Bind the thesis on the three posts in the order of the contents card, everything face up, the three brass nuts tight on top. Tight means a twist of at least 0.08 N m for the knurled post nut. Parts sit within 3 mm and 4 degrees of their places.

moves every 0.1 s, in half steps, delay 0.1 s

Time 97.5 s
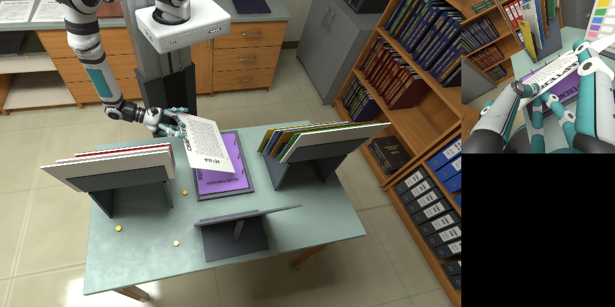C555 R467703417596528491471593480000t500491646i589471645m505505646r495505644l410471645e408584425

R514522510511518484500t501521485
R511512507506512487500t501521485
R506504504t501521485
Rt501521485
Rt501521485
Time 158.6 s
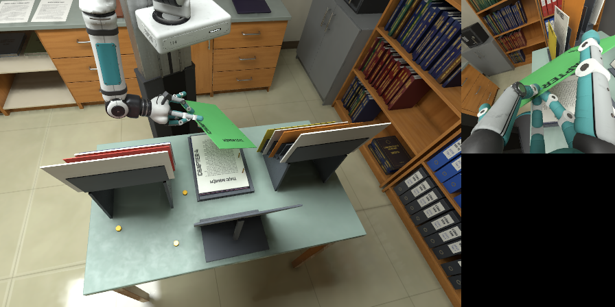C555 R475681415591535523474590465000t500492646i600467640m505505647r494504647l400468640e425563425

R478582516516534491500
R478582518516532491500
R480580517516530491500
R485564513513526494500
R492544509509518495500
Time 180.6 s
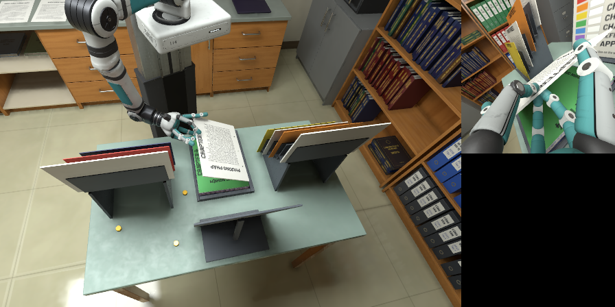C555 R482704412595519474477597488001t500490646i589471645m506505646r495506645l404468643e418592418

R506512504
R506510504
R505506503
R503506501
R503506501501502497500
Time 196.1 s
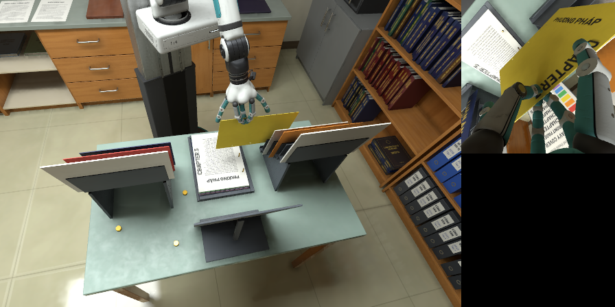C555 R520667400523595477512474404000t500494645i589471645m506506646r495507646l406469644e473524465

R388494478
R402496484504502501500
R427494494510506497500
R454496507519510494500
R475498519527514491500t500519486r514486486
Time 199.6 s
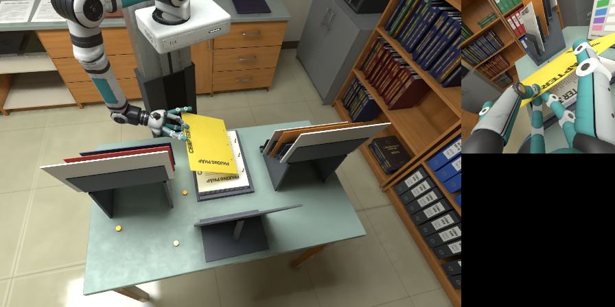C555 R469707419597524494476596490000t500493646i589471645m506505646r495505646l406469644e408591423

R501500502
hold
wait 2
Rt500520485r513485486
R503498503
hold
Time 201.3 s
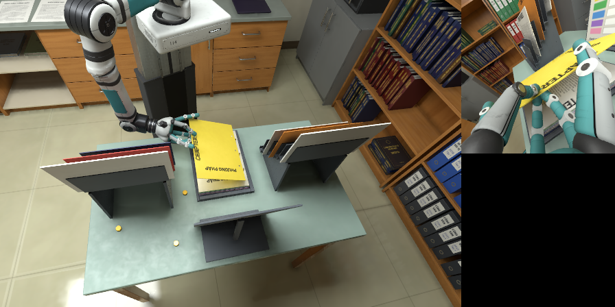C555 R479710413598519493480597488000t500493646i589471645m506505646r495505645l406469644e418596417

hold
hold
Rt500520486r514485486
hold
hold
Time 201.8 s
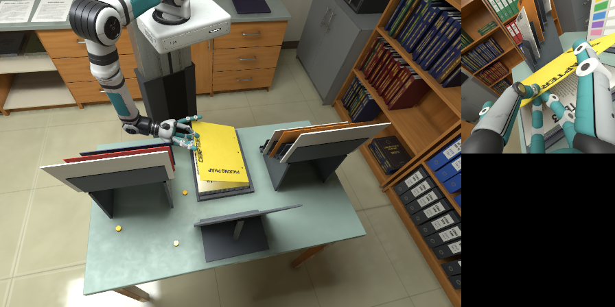C555 R480710412598519493480597488000t500492646i589471645m506505646r495505645l406469644e419597417

R503502501497500499500
R505506503
R506506504
R503506503
R503506503
R503506503
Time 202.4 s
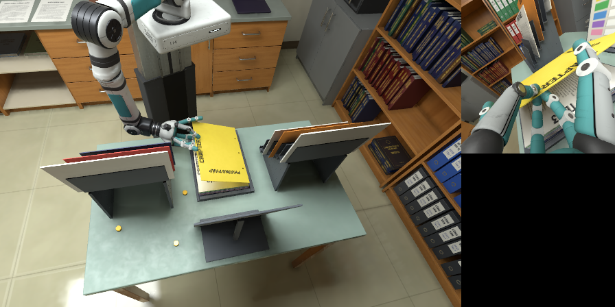C555 R481712413598519493481597487000t500492646i589471645m506505646r495505645l406469644e419599416

R503506503502500499500
R503506503
R501504502
R501506502
R499512503501500504500
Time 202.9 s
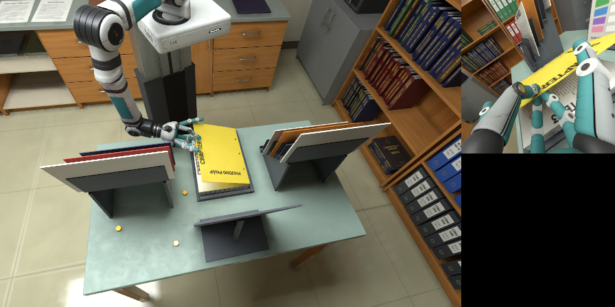C555 R482714413598519493481597488000t500492646i589471645m506505646r495505645l406469644e420601416

R496520501502500506500
R494526500502500508500
R492530501503502510500
R494534500504502511500t500519487
R494536502506502511500
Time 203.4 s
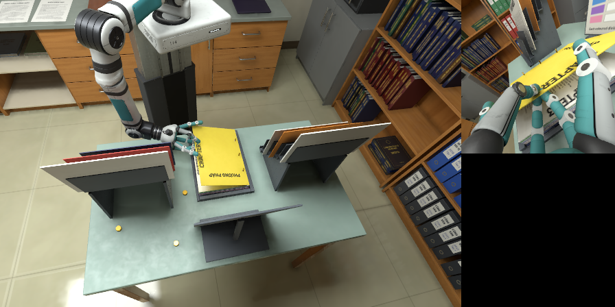C555 R481721412597525493474596491000t500493646i589471645m506505646r495505645l406469644e420604416

R496534501506502511500
R496530499503502510500
R498518501502500506500
hold
hold
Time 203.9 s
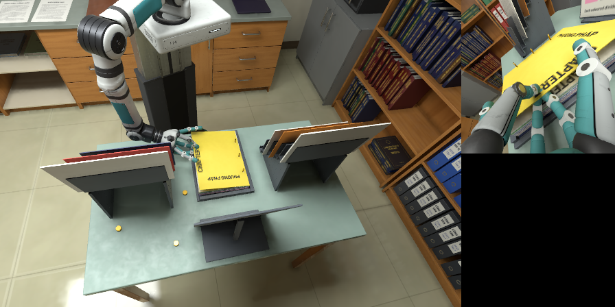C555 R480729412595532493468595494000t500493646i589471645m506505646r495505646l406469644e420607416

Rt500518488m487484486r515484485
R501498502499500503500
R501498502501500508500
R501498502501500515500
R503496503500500519500
R503496503500500521500
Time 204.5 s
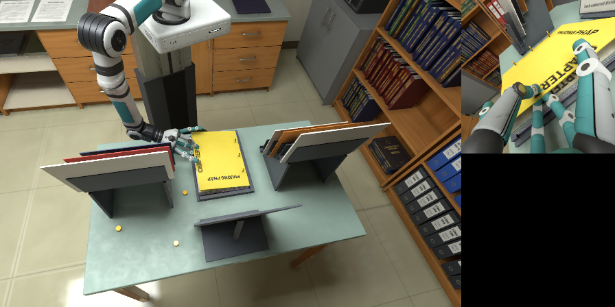C555 R480729412593537493463593495000t500493646i589471645m506506646r495505646l406469644e421604416

R501496502502500520500
R501496502502500520500t500517489m487482485r515483484
R503496501500500521500
R503498501499500517500t500513492m490486489r511486488
R501498502501500510500t500504497m496495496r504495496
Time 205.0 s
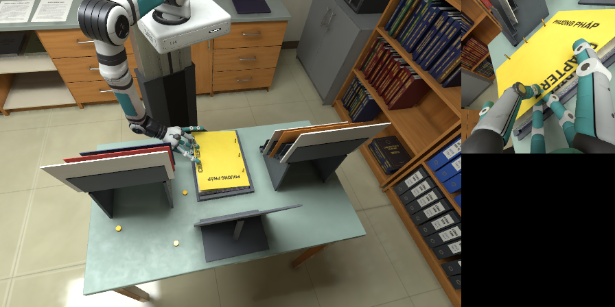C555 R480729412584553494446584496000t500493646i589471645m506506647r495506646l406469644e426594414

Rt500499500m500500499r499500500
Rm500500499
Rt500499500m500500499r500500499
R501498502t500499500m500499499
Rt500497500m501501499r499501499
Rt500492500i508498496m504504499r496505499l494498496
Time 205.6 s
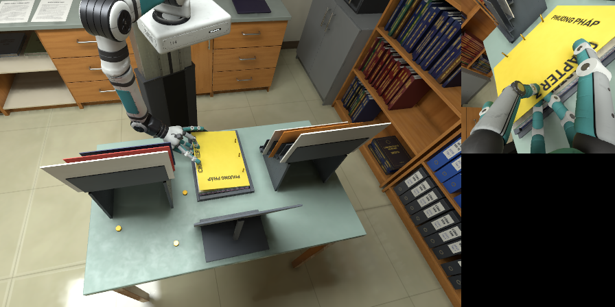C555 R480729412582557494443582497005t500491646i589471645m507509647r493509647l406469644e428591414

Rt500490500i513496492m504506499l489497493
Rt500494501i513496492m503505500r498504500l486496490
Rt500498501i513496491l488496490
Ri510497492m500500501l492497493
Ri509497493l493498494
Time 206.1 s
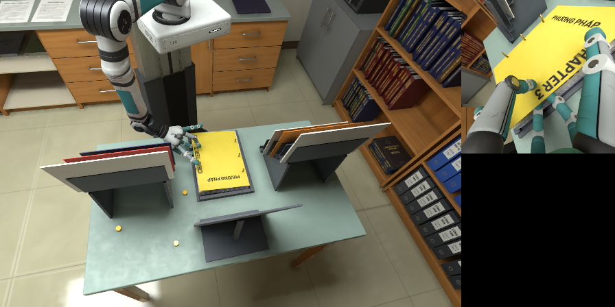C555 R480729412582557494443582497019t500482646i605466636m511515646r490514646l394465635e428591414

Ri506498495m499499500l494498494
Rl497499497
R497498503l498499498
R484498509l497499497
R468496517
R458494520l499500499
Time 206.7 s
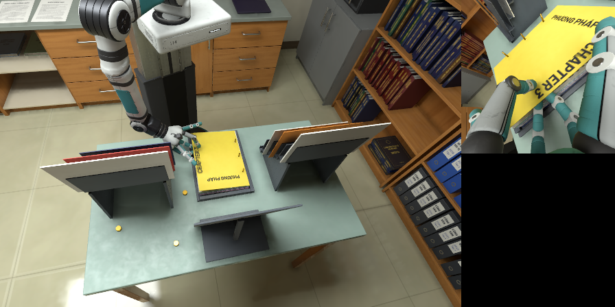C555 R478729413582557494443582497019t500483647i612464630m511515647r490514646l388464630e424591415

R459492522l498500498
R474476517
R487458511498498501500
R489446499493494504500l497499497
R485440492489488510500
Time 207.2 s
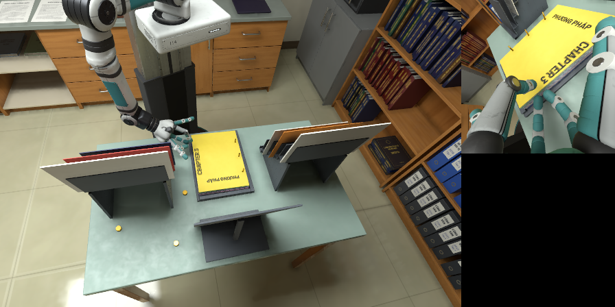C555 R470722417582557494442582495019t500483647i612464630m510514647r490514646l389464631e418583420

R477430482482482514500
R473422475478478516500l498499498
R470418472476476516500
R470416472476476518500l499499499
R469418468476476518500
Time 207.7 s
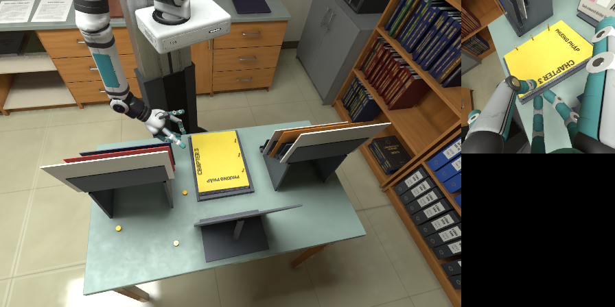C555 R462703411573568496435569469019t500483647i612464630m510514647r490514646l387463629e424557429

R468420466476476518500
R468422460476476518500
R469424456476476516500
R467426450476476516500
R468426447476476518500
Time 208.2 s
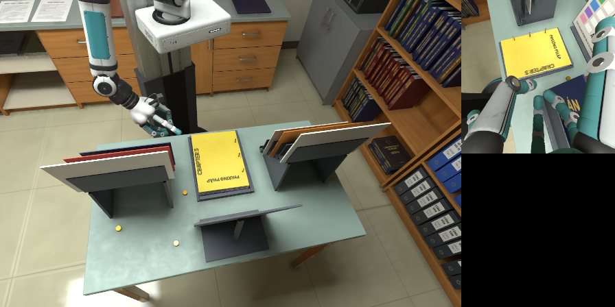C555 R454684401563578495434550444019t500483647i612464630m510514647r490514646l387463629e430541440

R469428443476474518500
R469430438478474518500
R469432437478476518500
R468432435476476518500
R470434434476474518500
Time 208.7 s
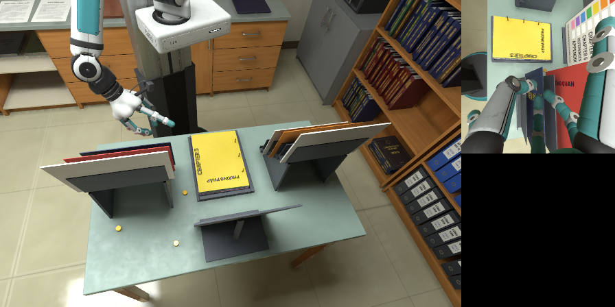C555 R444664383549587490445522420019t500483647i612464630m510514647r490514646l387463629e436531451

R471434431478474518500
R469434432479476519500
R469434432479476519500
R470434434478474518500
R470436434476474518500
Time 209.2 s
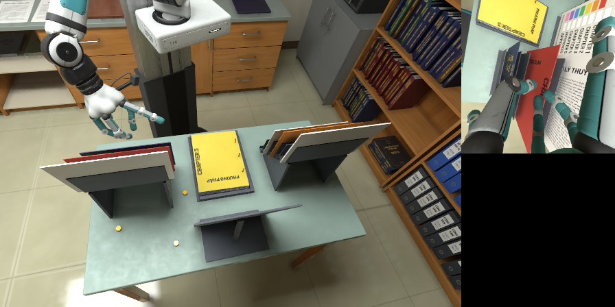C555 R436648366538591483462499407019t500483647i612464630m510514647r490514646l387463629e439529453

R469436432477476520500
R469436432477476520500
R469436432479474519500
R469436432479476519500
R470436434479476519500
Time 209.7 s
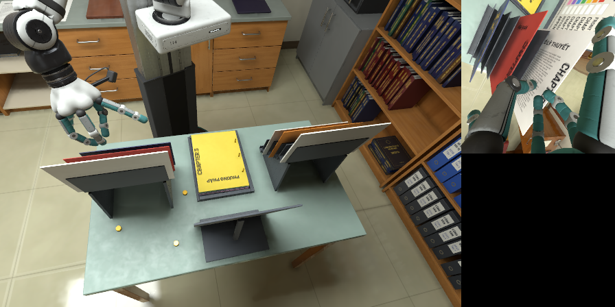C555 R427629345525592472491473404019t500483647i612464630m510514647r490514646l387463629e439530451

R473440437479476519500
R478452451483482514500
R485466467489488510500
R491482486494494506500
hold
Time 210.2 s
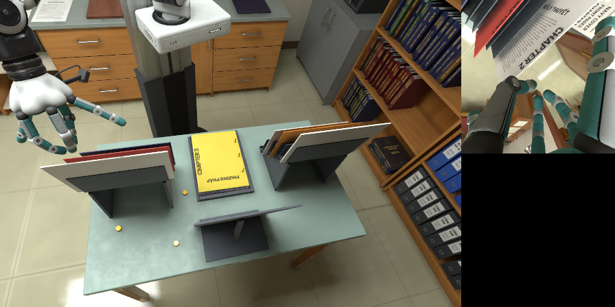C555 R421617331519591463511461409019t500483647i612464630m510514647r490514646l387463629e438533448

R501496502
hold
hold
hold
R499498504
R500498506
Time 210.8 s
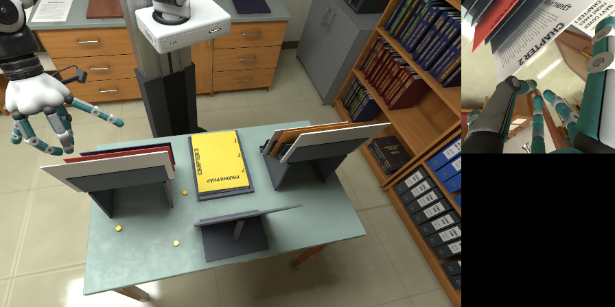C555 R420617330518591462512460409019t500483647i612464630m510514647r490514646l387463629e438533448

hold
hold
R499498504
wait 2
R501516508498500501500
R500534513
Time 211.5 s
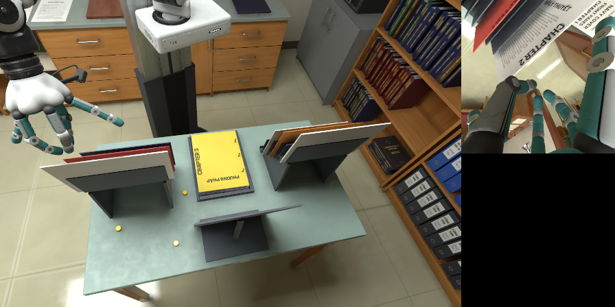C555 R420618331518591462512460409019t500483647i612464630m510514647r490514646l387463629e438532448

R499550515
R499558515
R500556513
R499546511
R499538509
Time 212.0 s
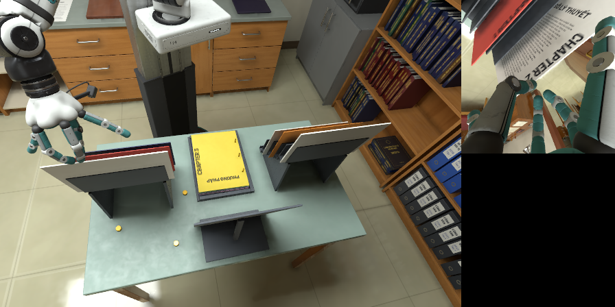C555 R420633334518591462512459409019t500483647i612464630m510514647r490514646l387463629e437534447

R499532509
R499526509
R499518509
R500508506
hold
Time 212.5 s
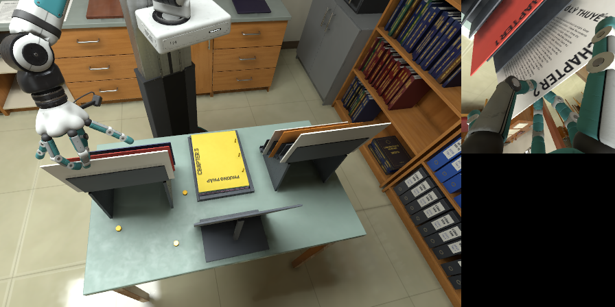C555 R419639335518591462512459409019t500483647i612464630m510514647r490514646l387463629e436535445

R501498504
Rt500503500m498497500r502497500
Rt500505500m497496500r503496500
Rt500505500m497496500
Rt500505500m497496500r503496500
Rt500505500m497496500r503496500
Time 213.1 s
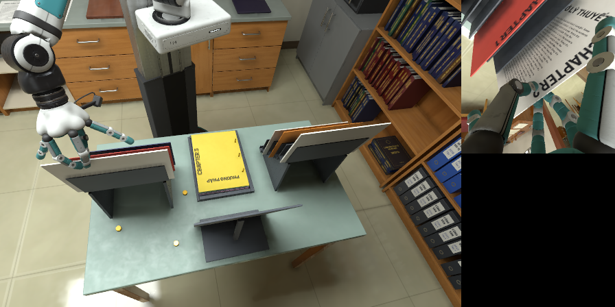C555 R420639335518591462512459409009t500488647i612464630m508510647r493511647l387463629e436535445

Rt500505500m497495500r503495500
Rt500501499m498498499r501498499
Rt500509494i498501502m494492494r506492494l502501502
Rt500517488i494502505m489486488r511486488l505502504
Rt500523484m487483485r513483485l507502506
Rt500521485i494502505l506502505
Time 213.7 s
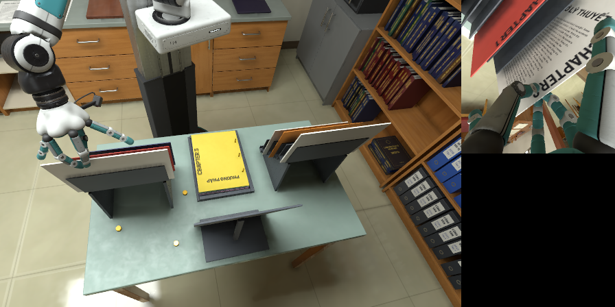C555 R420640335518591462512459409003t500491646i610464631m506508647r494508647l389464631e436535445

Ri494502505l506502505
Ri494502505r513483486l506502505
Ri494502504l506502504
Ri494502504l506502504
Ri494502504
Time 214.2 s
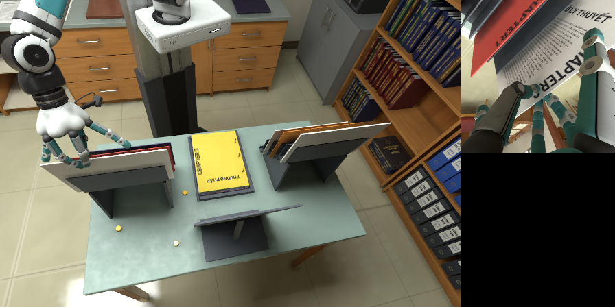C555 R420640335518591462512460409002t500492645i600468639m506508646r494508646l400467639e436535445

Ri493502504l505502503
R501496502
Rl504501502
Ri497501501l504501502
R501496504
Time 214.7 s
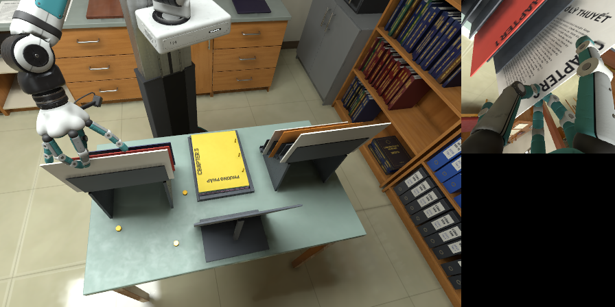C555 R420639335518591462512460409002t500492645i592470644m506508646r494508646l406470643e436535445

Ri497501501l503501502
R501492502500500500500
R501476497506498500500
R504454492513498502500
R511426488518498505500m487484486r513484485l499500499
R521404487520498504500
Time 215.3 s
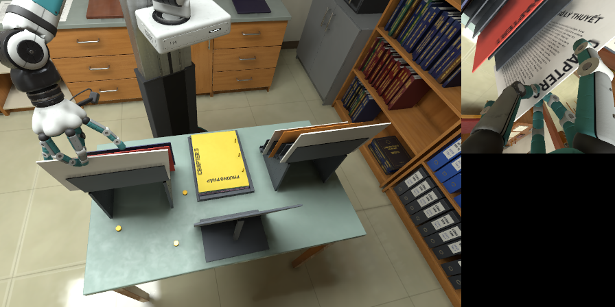C555 R420633334517593469513466407002t500493645i589471645m506507646r495508646l409470645e437536443

R535394491513498502500
R545394496r512484486l502500500
R549394497
R548400499
R545416509504504499500
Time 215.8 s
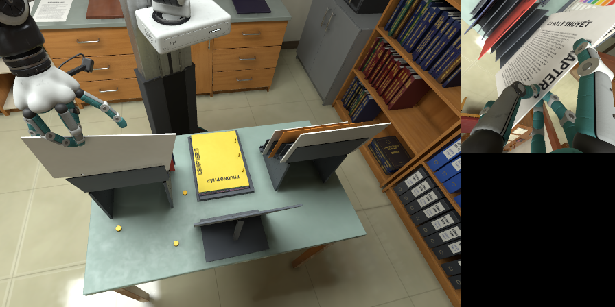C555 R429609331516596477515474405001t500493645i589471645m507507646r495507645l410471645e442535445

R543438524507508496500
R546464550512512492500m485486487r512485487
R545484574518516492500
R546502590522520491500m486488488r512487489
R548514596525522492500
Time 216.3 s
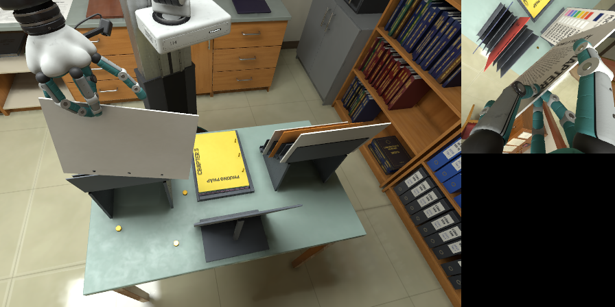C555 R442595340518597484505482402000t500492645i589471645m506506646r495506645l411471645e446529451

R546528595527524491500
R542540589529524491500
R533552582529524491500
R525560572529524491500
R520566563528524489500
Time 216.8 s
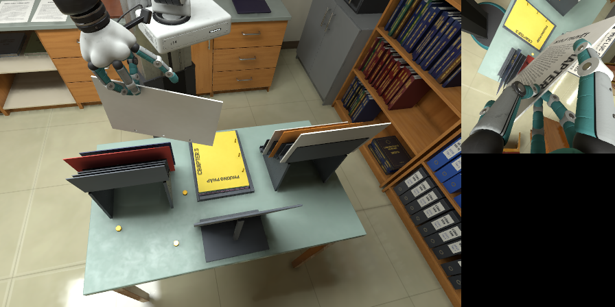C555 R454606366524597504480509402000t500492645i589471645m506506646r495506645l411471645e450523463

R518570555527524487500
R514574548527524485500
R510574543527524485500
R507576540526524483500
R507576540523524480500
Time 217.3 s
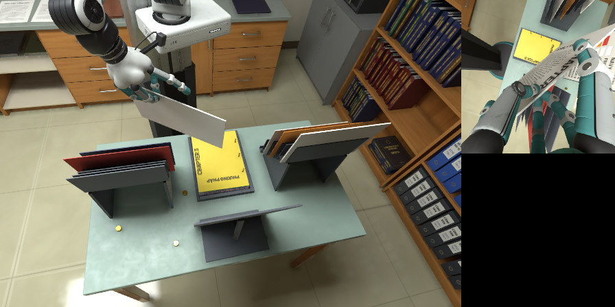C555 R459626380539590521462536415000t500492645i589471645m506506646r495506645l411471645e447526457

R505578541520526479500t501521485m485488488
R505580541518526479500t501521485r511485488
R507580540518524477500
R507580542515524476500t501521485m488485487
R507580542515526476500t501521485
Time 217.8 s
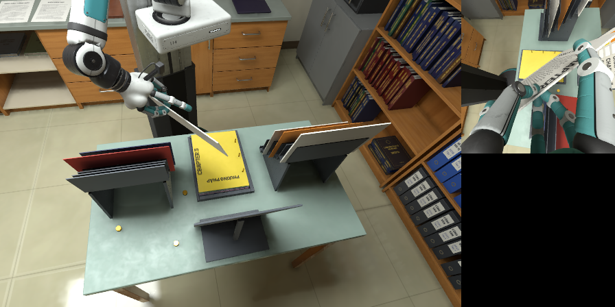C555 R462648390561575524454559434000t500492646i589471645m505506646r495505645l411471645e441533447

R508580544513526475500t501521485
R508580544513526475500t501521484
R507580542513526475500t501521484
R507578542511526475500t501521484
R507578542511526475500t501521484
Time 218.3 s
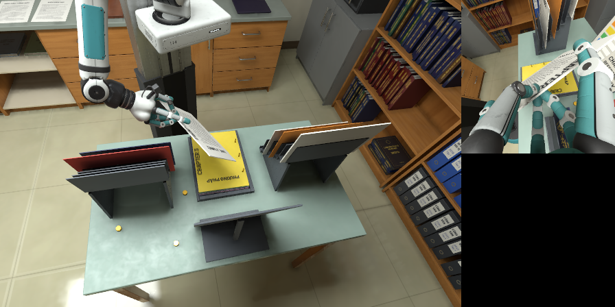C555 R465670401581556515456577454000t500492646i589471645m506506645r495505645l411471645e430546435

R507578542511526475500t501521484
R509580541511526475500t501521484
R511578541513528475500t501522484
R512578542513528475500t501522484
R511576541513526477500t501522484
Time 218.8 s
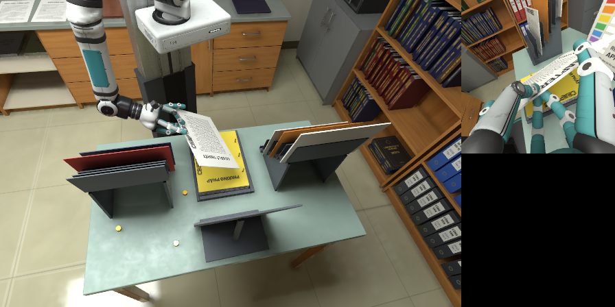C555 R468689410593537500465589471000t500492646i589471645m506506645r495505645l411471645e418566427

R510572539512524477500t501522484
R508558531509518482500t501522484
R507540523506514487500t501522484
R504518513504508494500t501522484
R502504506501502497500t501522484
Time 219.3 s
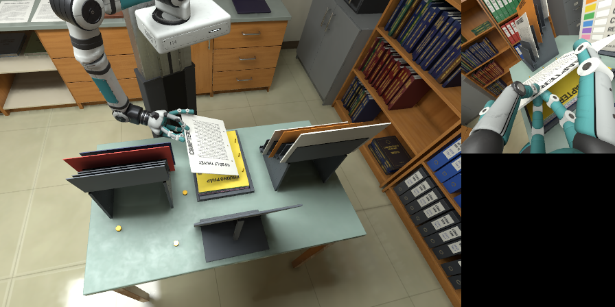C555 R470706417597521484477596486000t500491646i589471645m506506645r495505645l411471645e407591424

Rt501522484
Rt501522484
Rt501522484
Rt501522484
Rt501522484
R501500502t501522484
R501500502499500498500t501522484
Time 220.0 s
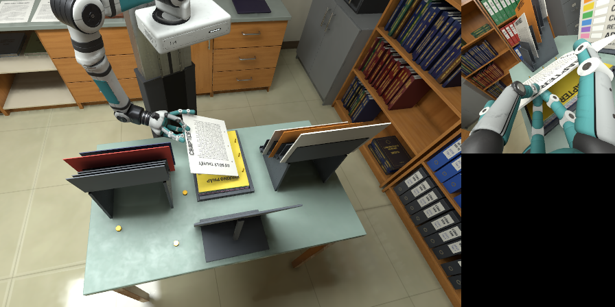C555 R471706418597520484478597487000t500491646i589471645m506506645r495505645l411471645e407592424

Rt501522484
Rt501522484
Rt501522484
R507498496t501522484
R519496487497502499500t501522484
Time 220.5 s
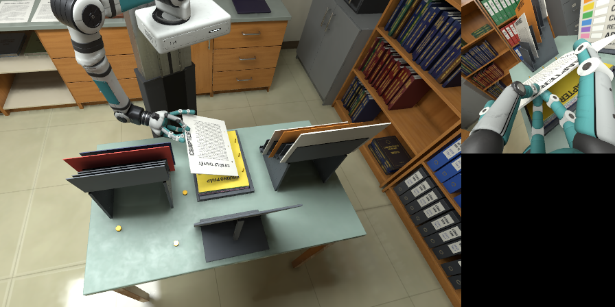C555 R471707418597520484478597487000t500491646i589471645m506506645r495506645l411471645e407593424

R529496480495502497500t501522484
R538496475493502498500t501522484
R539498479t501522484
R535500493t501522484
R526500502t501522484
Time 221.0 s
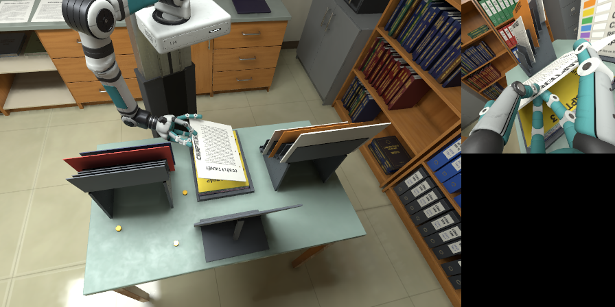C555 R480706412597519482478596484000t500491646i589471645m506506645r495506645l411471645e417593418

Rt501522484
R501498504t501522484
Rt501522484
Rt501522484
R503502503497500499500t501522484
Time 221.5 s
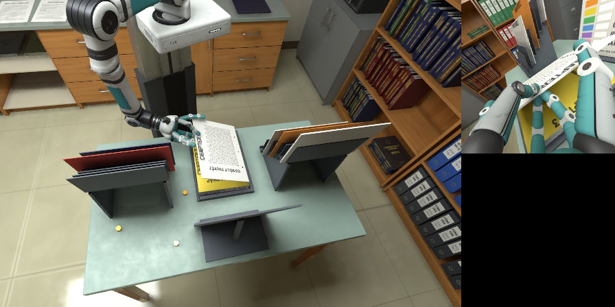C555 R481707412597519482478596485000t500491646i589471645m506506645r495505645l411471645e418593418

R505508503t501522484
R505510503t501522484
R503508503t501522484
R503506503t501522484
R503504503t501522484
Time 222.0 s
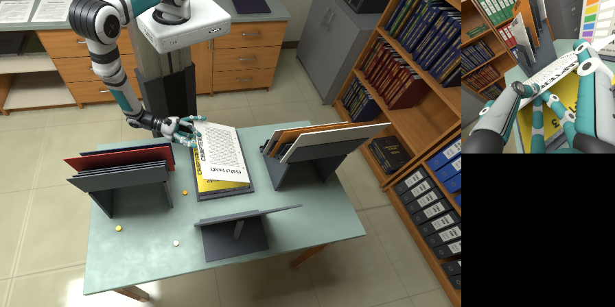C555 R483709412597518482478596484000t500491646i589471645m506506645r495505645l411471645e419596417

R503504503t501522484
R503504503501500497500t501522484
R501506502t501522484
R501506502t501522484
R499508503500500500500t501522484
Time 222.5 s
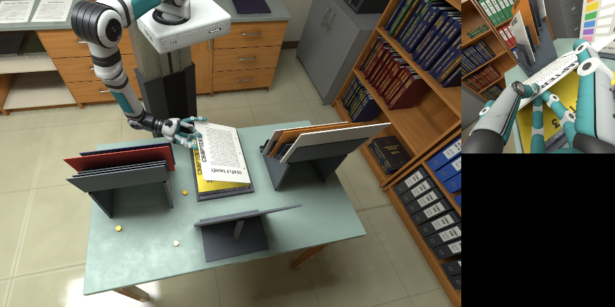C555 R483711413597518482479597485000t500491646i589471645m506506645r495505645l411471645e419598417

R496514501503500501500t501522484
R494520500505500503500t501522484
R492522501506502504500t501522484
R492526501506502504500t501522484
R492530501506500506500t501521484
